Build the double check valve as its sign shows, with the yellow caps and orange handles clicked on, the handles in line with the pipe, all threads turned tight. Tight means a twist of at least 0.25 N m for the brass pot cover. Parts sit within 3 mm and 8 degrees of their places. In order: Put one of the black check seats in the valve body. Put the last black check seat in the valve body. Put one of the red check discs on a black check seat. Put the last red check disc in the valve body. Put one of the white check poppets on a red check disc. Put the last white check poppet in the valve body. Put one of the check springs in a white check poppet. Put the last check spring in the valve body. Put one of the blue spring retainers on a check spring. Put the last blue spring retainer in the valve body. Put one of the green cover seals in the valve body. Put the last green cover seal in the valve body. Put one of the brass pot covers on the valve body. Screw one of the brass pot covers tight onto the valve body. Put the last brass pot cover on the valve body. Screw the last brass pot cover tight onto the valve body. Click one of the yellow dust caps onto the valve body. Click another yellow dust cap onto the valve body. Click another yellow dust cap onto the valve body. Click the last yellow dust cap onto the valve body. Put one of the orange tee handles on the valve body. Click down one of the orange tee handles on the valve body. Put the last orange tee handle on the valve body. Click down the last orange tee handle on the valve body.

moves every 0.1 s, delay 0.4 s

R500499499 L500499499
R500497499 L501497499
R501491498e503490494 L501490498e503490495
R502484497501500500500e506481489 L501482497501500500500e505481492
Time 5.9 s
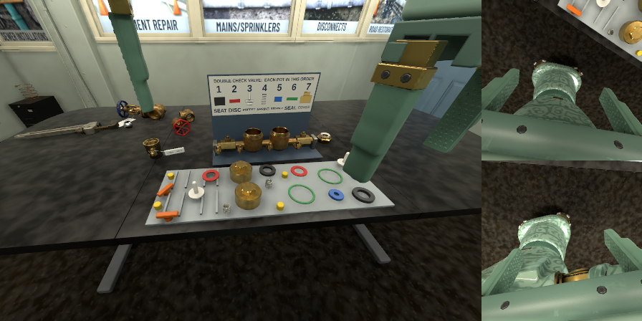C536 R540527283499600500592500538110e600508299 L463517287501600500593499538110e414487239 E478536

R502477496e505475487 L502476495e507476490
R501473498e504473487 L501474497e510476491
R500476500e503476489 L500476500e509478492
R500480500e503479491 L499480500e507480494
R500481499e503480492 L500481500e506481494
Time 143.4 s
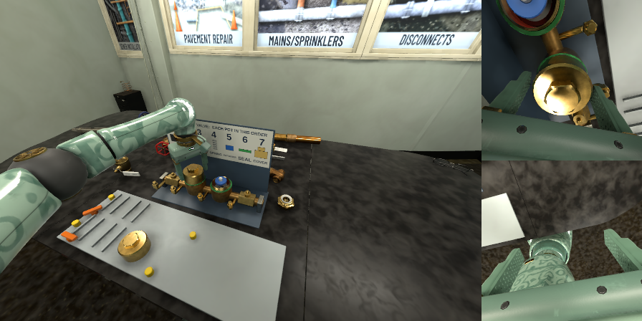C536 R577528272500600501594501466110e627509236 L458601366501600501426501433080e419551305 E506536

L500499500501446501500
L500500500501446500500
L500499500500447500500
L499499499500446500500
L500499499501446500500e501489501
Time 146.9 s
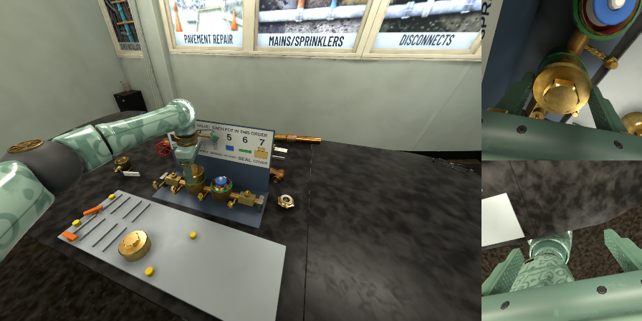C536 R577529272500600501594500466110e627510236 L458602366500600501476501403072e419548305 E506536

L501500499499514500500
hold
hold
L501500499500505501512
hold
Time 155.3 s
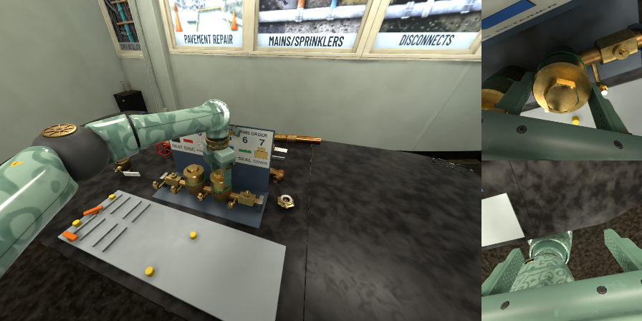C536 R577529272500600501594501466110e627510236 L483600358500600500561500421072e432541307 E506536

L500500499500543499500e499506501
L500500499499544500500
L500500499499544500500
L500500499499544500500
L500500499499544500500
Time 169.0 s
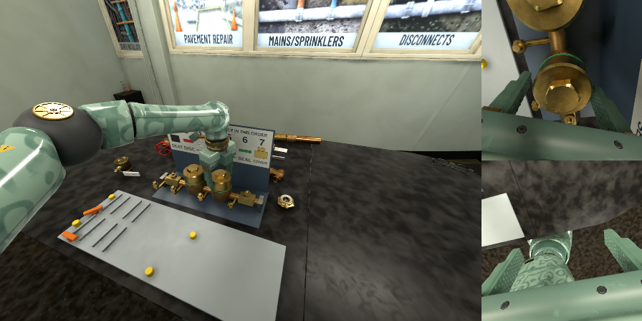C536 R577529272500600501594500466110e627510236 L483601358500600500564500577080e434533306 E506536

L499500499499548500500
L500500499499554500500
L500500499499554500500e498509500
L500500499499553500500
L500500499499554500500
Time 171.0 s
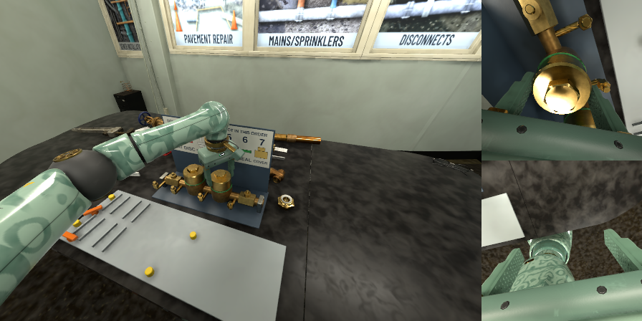C536 R577528272500600501594501466110e627510236 L483601358501600501415502448072e432553307 E506536

L500500499499478502508
L500499499499464501500
L500499499500452501500
L499499499500447501500
L499499500501447500500
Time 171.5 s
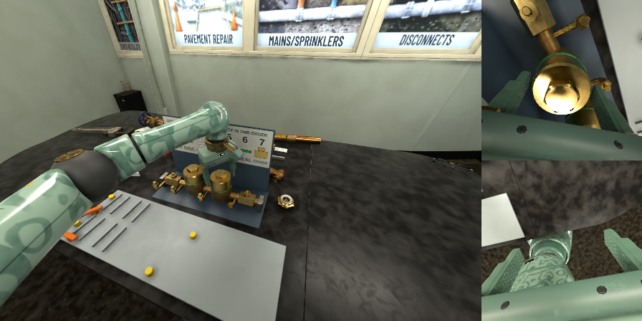C536 R577528272500600501594500466110e627510236 L483601358501600500419501441082e432553307 E506536

L500499500501446500500
L500499499500446500500
L500499499500447500500e501487500
L499499500500446500500
L499499499500446500500
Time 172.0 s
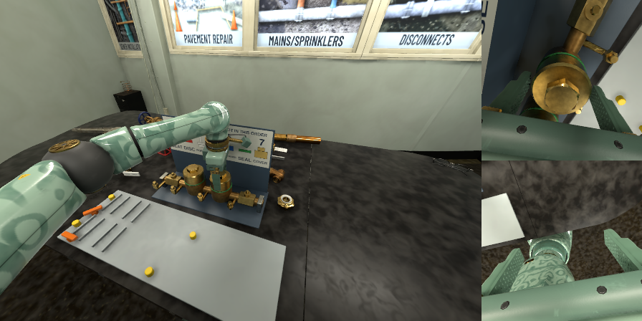C536 R577528272500600501594500466110e627510236 L483601358500600500510500401080e432547307 E506536

L500500499501446500500
L500499500501446500500
L500499499500447500500
L500499499500447500500e503486499
L500500500500447500500
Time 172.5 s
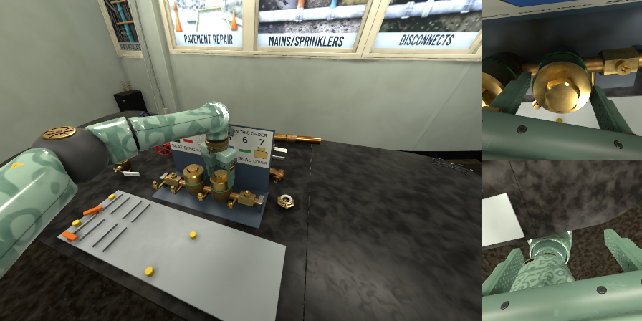C536 R577529272500600501594500466110e627510236 L483601358500600500591500458080e432541307 E506536

L500499500500447501500
L499499499501451501500
L499499499501469500500
L500499499500489500500
L500499500
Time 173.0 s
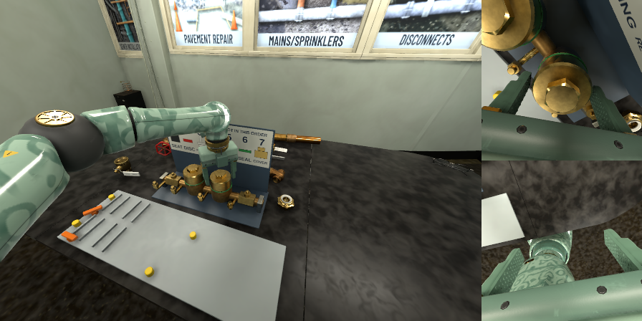C536 R577528272500600501594501466110e627510236 L483601358500600500588500548080e433536307 E506536

hold
L500499499500503499480
L500500499500510499500
L499500499500520500500
L499500499500535500500
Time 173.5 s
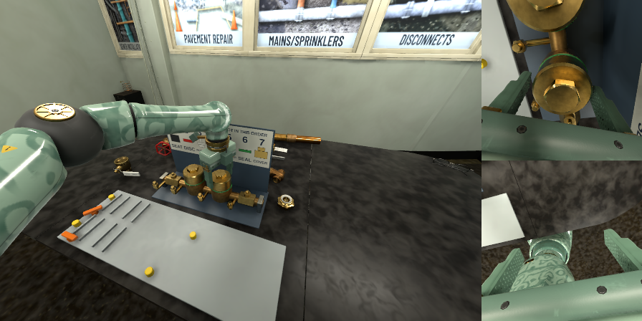C536 R577528272500600501594501466110e627510236 L483601358499600500563501577080e434533306 E506536

L499500499500548500500
L500500499499553500500e497510500
L500500499499554500500
L500500499499554500500
L500500499499554500500
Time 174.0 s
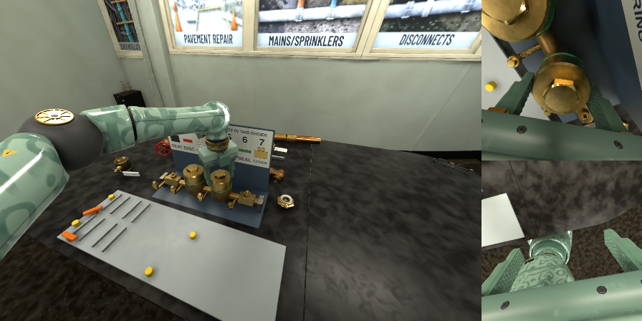C536 R577528272500600501594501466110e627510236 L483601358500600500593500536072e433536307 E506536

L500500499499553500500
L500500499499553500500
L500500499499554500500e500508500
L500500499499554500500
L500500499499553500500
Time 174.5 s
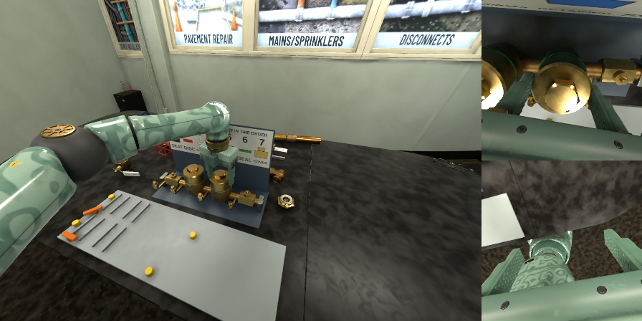C536 R577528272500600501594501466110e627510236 L483601358500600501584500446072e432541307 E506536

L500500499498554500500
L500500499498554500500
L500500499498554500500
L500500498498553500500
L500500498498549500500
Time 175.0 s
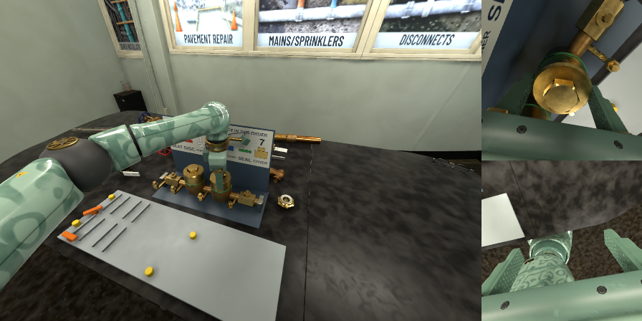C536 R577528272500600501594501466110e627510236 L483601358500600501486501401072e431548307 E506536

L500500499498530500500
hold
L500500499499501501500
hold
L500500499499499501510
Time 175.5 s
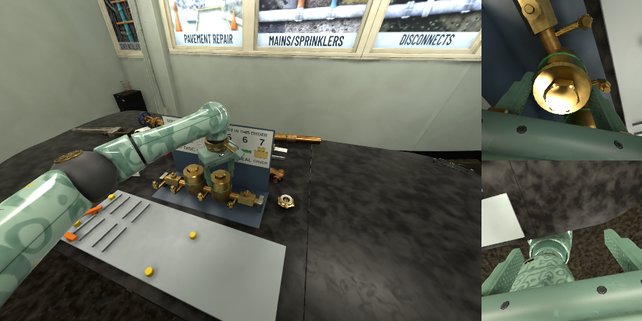C536 R577528272500600501594501466110e627510236 L483601358501600501416501446072e431553307 E506536

L500500499499491501508
L500499499499480501500
L500499499500465501500
L500499499500452501500
L499499499500447501500e499486501
L499500500501446500500
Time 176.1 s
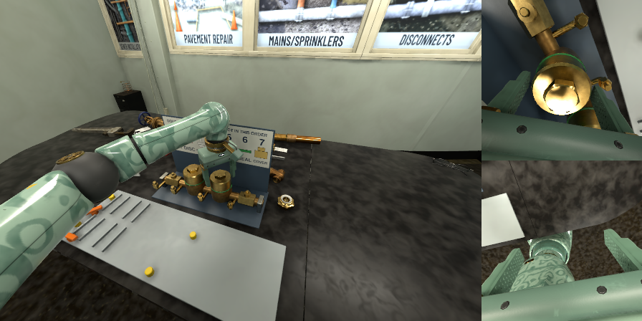C536 R577528272500600501594501466110e627510236 L483601358501600500417501444080e432554307 E506536

L500499500501446500500
L500499499500446500500
L499499499500447500500
L499499500500447500500
L500499500500446500500
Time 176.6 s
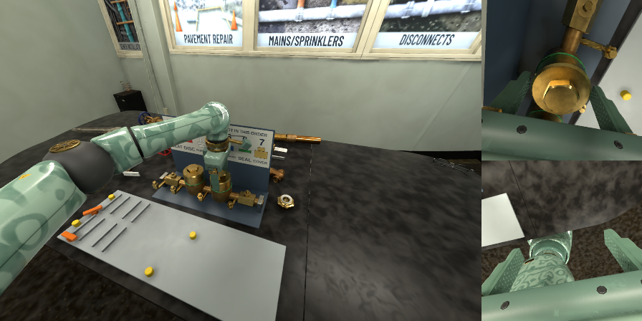C536 R577528272500600501594501466110e627510236 L483601358500600500489500401080e431548307 E506536

L500499499500446501500
L499499499501446501500e502486499
L500499500501446500500
L500499499501447500500
L499500499500446500500
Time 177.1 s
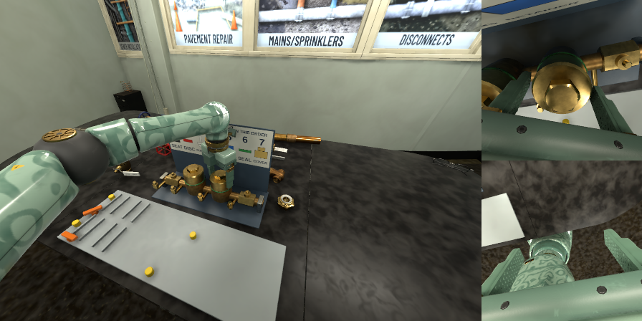C536 R577528272500600501594500466110e627510236 L483601358500600500580500440080e432543307 E506536

L500499500500446500500
L500499500501450500500
L500499499501470500500
L500499499500490500500
hold
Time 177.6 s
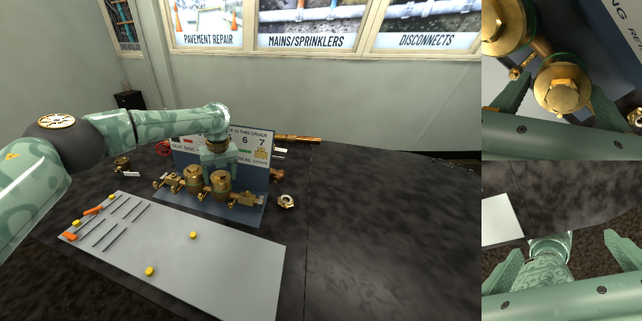C536 R577529272500600501594500466110e627510236 L483601358500600500592500538080e433537307 E506536

hold
L500499500500510500480e500500500
L500499500500521500500
L500500499500535500500
L499500499499548500500
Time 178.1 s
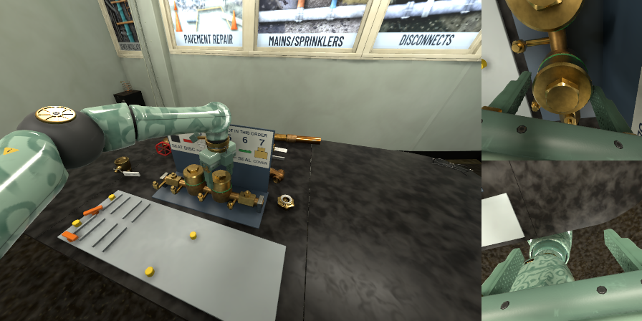C536 R577529272500600501594500466110e627510236 L483601358500600500564500577080e434534306 E506536

L500500499499554500500
L500500499499554500500e497510500
L500500499499553500500
L500500499499554500500
L500500499499553500500
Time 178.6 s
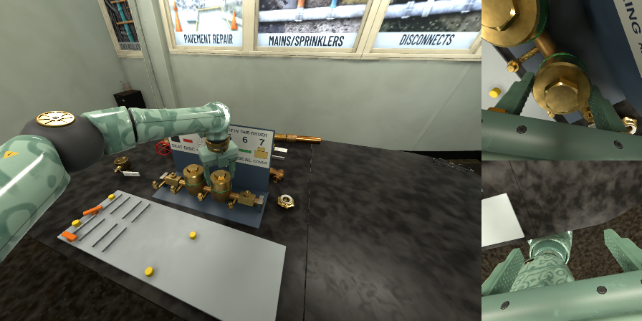C536 R577528272500600501594501466110e627510236 L483601358500600500594500535072e433537307 E506536

L500500499499553500500
L500500499499554500500
L500500499499553499500e500508500
L500500499498553499500
L500500499498554500500
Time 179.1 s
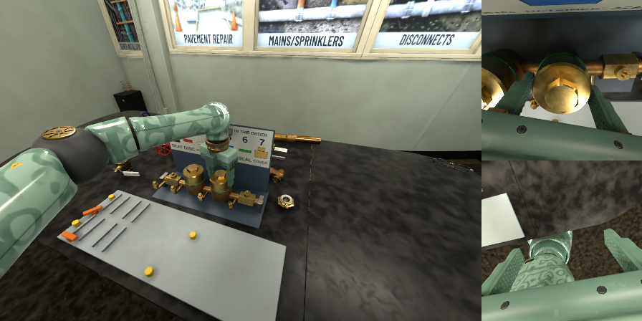C536 R577528272500600501594501466110e627510236 L483601358500600501578501438072e432543307 E506536

L500500499498554500500
L500500498498553500500
L501500498498555500500
L501499498499554500500
L500500499499535500500
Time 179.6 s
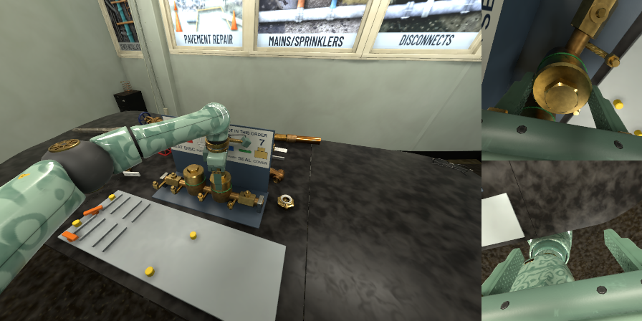C536 R577529272500600501594501466110e627510236 L483601358500600501485501401072e431549307 E506536

hold
hold
hold
L500500499499505501513
hold
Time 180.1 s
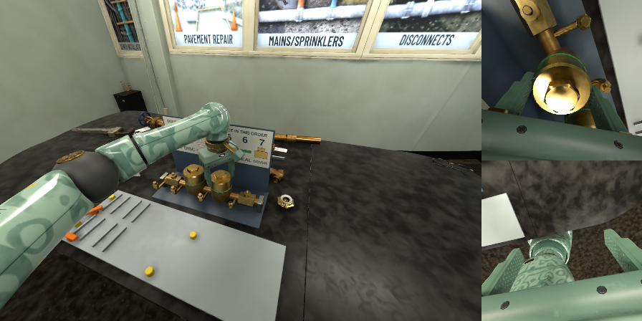C536 R577529272500600501594501466110e627510236 L483601358501600500416501445072e432554307 E506536

hold
hold
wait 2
L500499499500502500500
hold
hold
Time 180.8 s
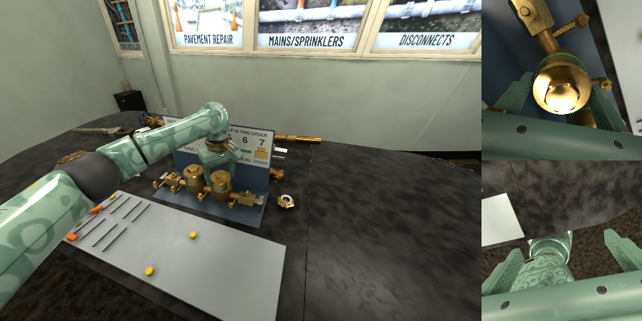C536 R577529272500600501594500466110e627510236 L483602358500600500415500447085e432554307 E506536

hold
L500484500
L496468500
L481466499500496500500
L465472499500491500500
L453483500500489500500
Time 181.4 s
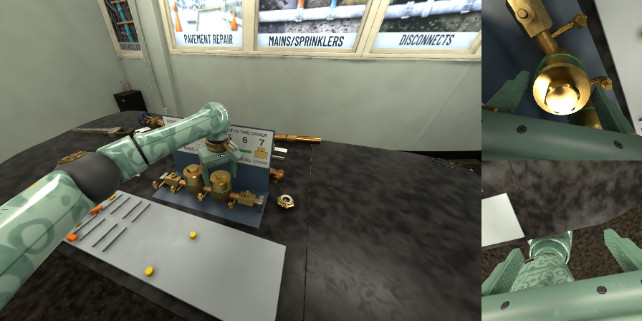C536 R577529272500600501594501466110e627510236 L483602358500600500414500449085e433554307 E506536

L448494500500489500500
L447500500499490500500
L447501500499490500500
L447503500500489500500
L446505500500489501500
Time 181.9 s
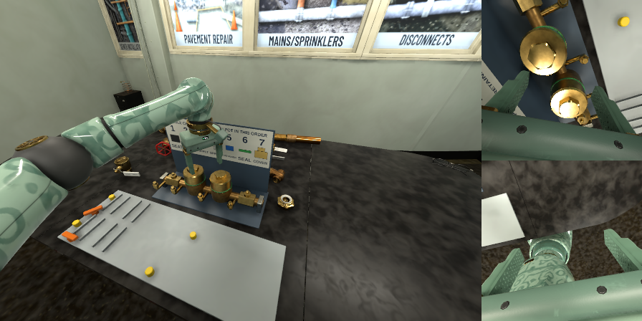C536 R577529272500600501594501466110e627510236 L469587358500600500420500440085e421545305 E506536

L448506500500490501500
L448507500500490500500
L449510500500490500500
L447512500500489500500
L449513500500490500500
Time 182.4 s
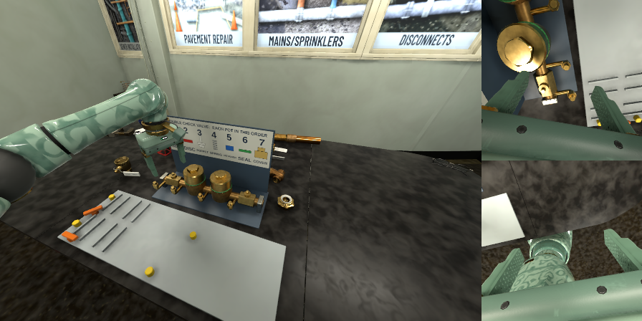C536 R577529272500600501594501466110e627510236 L437589358500600500435500424085e399547296 E506536

L450515499500490501500
L449515500500490501500e489503491
L451515500500490500500e491502492
L454517500500489500500
L459520500501490501500
